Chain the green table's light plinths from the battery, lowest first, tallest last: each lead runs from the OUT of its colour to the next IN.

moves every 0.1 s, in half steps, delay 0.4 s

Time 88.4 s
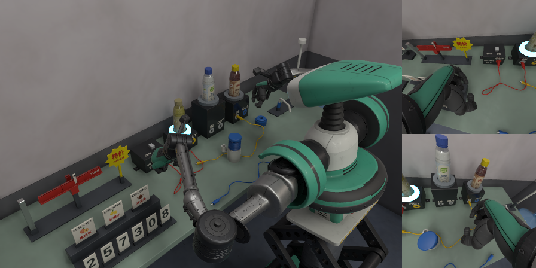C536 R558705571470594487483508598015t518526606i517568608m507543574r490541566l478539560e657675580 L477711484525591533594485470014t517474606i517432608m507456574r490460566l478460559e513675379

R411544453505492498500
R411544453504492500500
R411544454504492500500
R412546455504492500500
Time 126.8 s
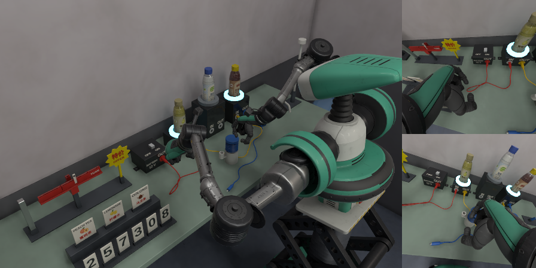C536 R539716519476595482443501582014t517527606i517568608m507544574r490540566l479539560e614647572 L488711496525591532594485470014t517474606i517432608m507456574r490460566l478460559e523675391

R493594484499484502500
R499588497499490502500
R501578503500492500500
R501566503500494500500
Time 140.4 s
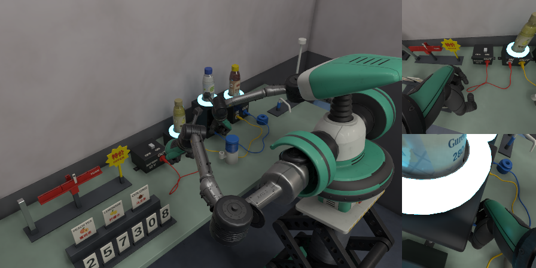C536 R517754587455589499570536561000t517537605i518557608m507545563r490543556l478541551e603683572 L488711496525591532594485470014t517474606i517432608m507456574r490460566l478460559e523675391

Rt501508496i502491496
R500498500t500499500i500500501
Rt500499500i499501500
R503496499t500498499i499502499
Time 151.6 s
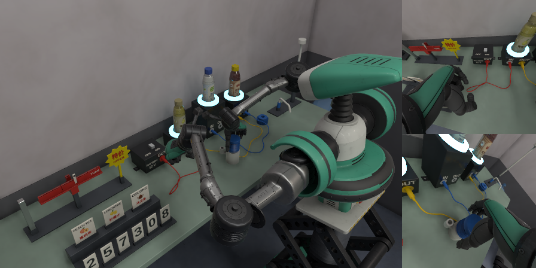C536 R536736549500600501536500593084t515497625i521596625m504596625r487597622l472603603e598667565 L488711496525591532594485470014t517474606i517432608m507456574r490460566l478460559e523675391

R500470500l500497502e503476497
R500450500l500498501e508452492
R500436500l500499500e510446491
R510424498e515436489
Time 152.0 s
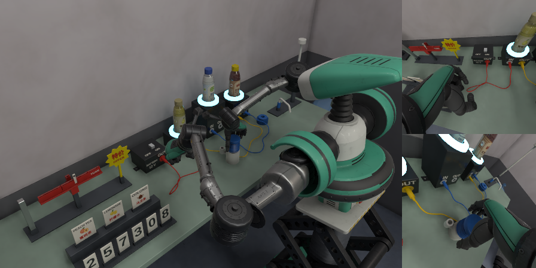C536 R535735549500600501536500593084t515497625i521596625m504596625r487597622l472598605e598666565 L488711496525591532594485470014t517474606i517432608m507456574r490460566l478460559e523675391

R527418498e529430497
R548426498l500501500e547426506
R572444498e557440519
R583456498e565442520
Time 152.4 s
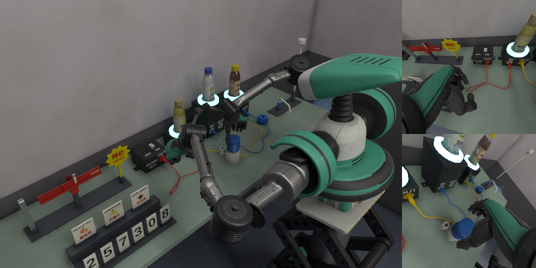C536 R536723549500600501536499593084t515497625i521596625m504596625r487597622l472596606e601655563 L488711496525591532594485470014t517474606i517432608m507456574r490460566l478460559e523675391

R581464497e566444514
R572468498498500499500e561454510
R564472496e555458503
R546480498e541464495
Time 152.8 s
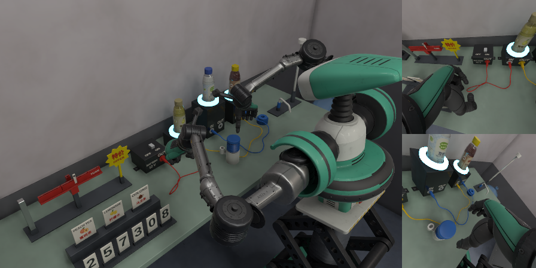C536 R550710549499600501536499593084t515497625i521596625m504596625r487597622l472598606e612641566 L488711496525591532594485470014t517474606i517432608m507456574r490460566l478460559e523675391

Re520480493
R504498500
hold
R499500502
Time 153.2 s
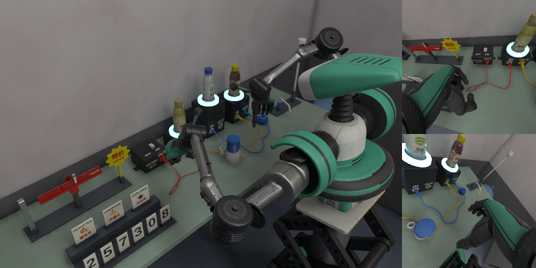C536 R563704548499600500536500593084t515497625i521596625m504596625r487597622l472597606e624631567 L488711496525591533594485470014t517474606i517432608m507456574r490460566l478460559e523675391

hold
hold
hold
hold
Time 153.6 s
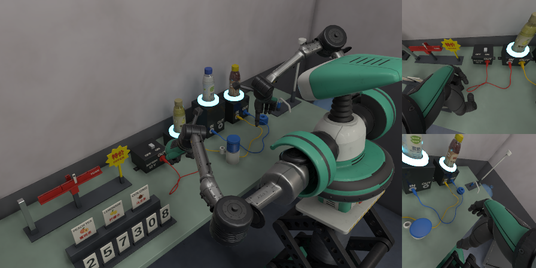C536 R564704549500600500536500593084t515497625i521596625m504596625r487597622l472597606e624631566 L488711496525591532594485470014t517474606i517432608m507456574r490460566l478460559e523675391

hold
hold
hold
hold
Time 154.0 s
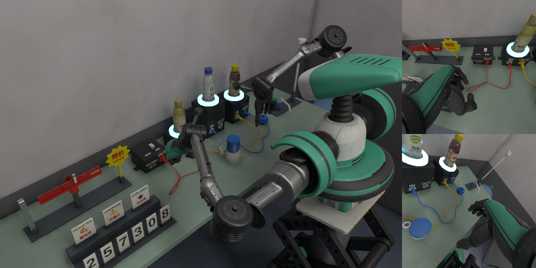C536 R564704549500600500536500593084t515497625i521596625m504596625r487597622l472597606e624631566 L488711496525591532594485470014t517474606i517432608m507456574r490460566l478460559e523675391

hold
hold
hold
hold
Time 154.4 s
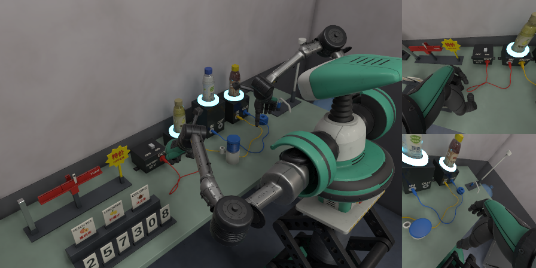C536 R564704549500600500536500593084t515497625i521596625m504596625r487597622l472597606e624631566 L488711496525591532594485470014t517474606i517432608m507456574r490460566l478460559e523675391

hold
hold
hold
hold
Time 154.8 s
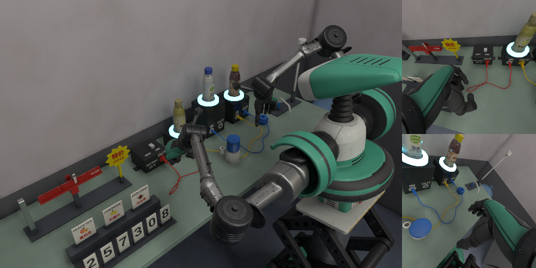C536 R564704549500600500536500593084t515497625i521596625m504596625r487597622l472597606e624631566 L488711496525591532594485470014t517474606i517432608m507456574r490460566l478460559e523675391

done
